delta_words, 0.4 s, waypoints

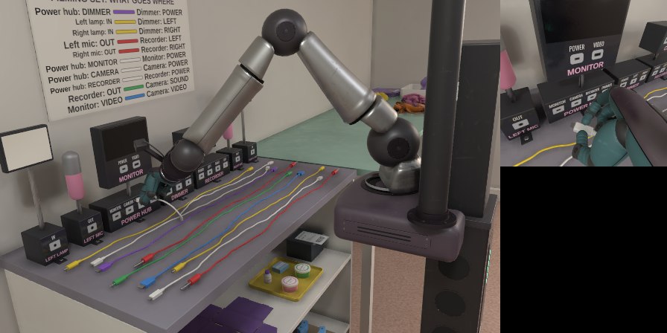R -310 419 1070, -57 82 -3, -19 -10 98, 2, tips 18 34 107, 18 57 109, 7 45 62, -10 43 56, -22 42 51. Base. Camera 519, -1 30 95, 100 5 0

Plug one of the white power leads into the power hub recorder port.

R right 29 down 11 away 50 tipnear 2 cw 21 tipright 1 close 2t502515492i504485491m500500500r500500500l500500500 B500500500
